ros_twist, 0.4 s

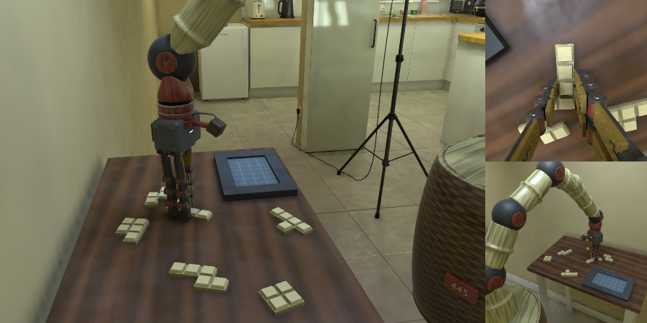R 549 -378 25, 0 0 -100, 79 62 0, 23. Camera 825 298 414, -48 -79 -39, -85 52 -1

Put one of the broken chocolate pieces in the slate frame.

twist: {linear: {x: 0.000, y: 0.000, z: 0.030}, angular: {x: 0.00, y: 0.01, z: 0.01}}
gripper: {position: 0.015}
